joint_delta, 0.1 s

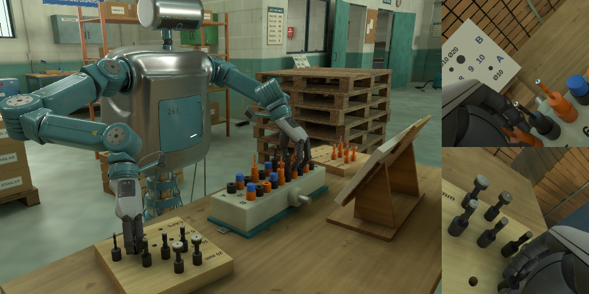R joints 52 73 -54 104 40 -70 73, 515 -467 848, 0 0 -100, 81 -59 0, 10, tips 15 35 123, 23 61 125, 5 60 124. L joints 76 10 -65 84 32 -85 56, 603 8 914, 0 -1 -100, -99 10 0, 8, tips 14 -34 123, 25 -57 125, 5 -59 125. Torso joints 257. Base. Camera 1075 -811 1238, -65 71 -28, 74 67 -2

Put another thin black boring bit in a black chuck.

R500500500499500500500490t502517494i498491497m500493497 L503499502497503497497492t504474489i496513495m500513494 B500500500
